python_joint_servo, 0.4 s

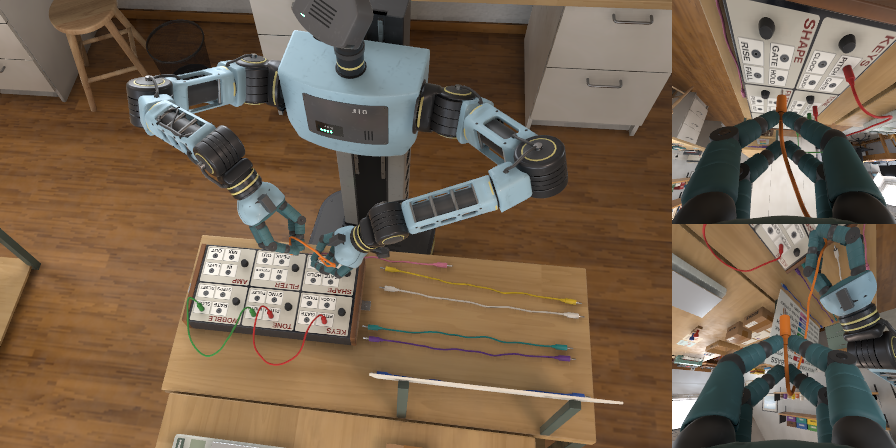R joints 122 33 -88 90 117 -67 -88, 505 5 364, 32 59 -74, -87 49 1, 1, tips 19 -7 131, 19 11 131, -19 6 130, -19 -5 130. L joints 123 48 -118 120 -61 38 75, 439 25 161, 17 -63 -76, 96 28 -2, 1, tips 18 6 131, 19 -12 131, -19 -6 130, -19 5 130. Torso joints 646. Base. Camera 965 296 1383, -45 -19 -87, -26 96 -8
right.servo_j([2.134, 0.582, -1.530, 1.572, 2.049, -1.164, -1.544])
right.gripper.move(0.001)
right.move_thumb(0.019, -0.007, 0.131)
right.move_index(0.019, 0.011, 0.131)
right.move_middle(-0.019, 0.006, 0.130)
right.move_ring(-0.019, -0.005, 0.130)
left.servo_j([2.155, 0.839, -2.062, 2.097, -1.066, 0.657, 1.309])
left.gripper.move(0.001)
left.move_thumb(0.018, 0.006, 0.131)
left.move_index(0.019, -0.012, 0.131)
left.move_middle(-0.019, -0.006, 0.130)
left.move_ring(-0.019, 0.005, 0.130)
torso.move(0.646)
base.move(0.000, 0.000, 0.000)

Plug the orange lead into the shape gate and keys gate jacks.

right.servo_j([2.144, 0.552, -1.712, 1.678, 1.805, -0.990, -1.158])
right.gripper.move(0.000)
right.move_thumb(0.019, 0.002, 0.127)
right.move_index(0.019, -0.004, 0.125)
right.move_middle(-0.019, -0.005, 0.124)
right.move_ring(-0.019, 0.005, 0.125)
left.servo_j([2.124, 0.777, -2.144, 2.100, -1.172, 0.579, 1.380])
left.gripper.move(0.000)
left.move_thumb(0.018, -0.004, 0.127)
left.move_index(0.019, 0.002, 0.125)
left.move_middle(-0.019, 0.005, 0.124)
left.move_ring(-0.019, -0.006, 0.125)
torso.move(0.645)
